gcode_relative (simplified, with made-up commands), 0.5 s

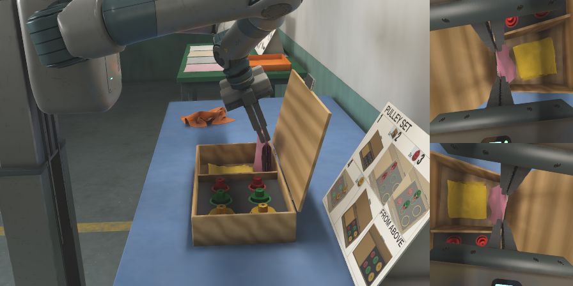R 512 21 946, 34 13 -93, 94 0 34, 5. L 513 116 945, 33 -14 -93, -94 0 -34, 2. Base. Camera 369 -1241 1379, 1 94 -33, 100 -2 -4

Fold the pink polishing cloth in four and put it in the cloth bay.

T1 G91 G1 X-23.4 Y0.1 Z-18.1 A0.0 B2.6 C0.0 S6.0
T2 G91 G1 X-23.9 Y0.2 Z-18.2 A0.3 B2.3 C0.0 S0.0
